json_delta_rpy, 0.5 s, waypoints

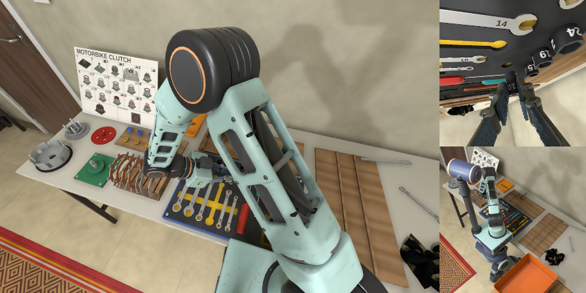R 321 203 78, 40 -71 -57, 87 50 0, 17. Base. Camera -9 157 679, 58 18 -80, 30 -96 0

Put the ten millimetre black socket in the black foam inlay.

{"arm": {"position": {"x": -2.3, "y": 0.7, "z": -24.6}, "grip": 0.07}, "base": {"forward": -0.2, "left": 0.0, "turn_left": 0.0}}
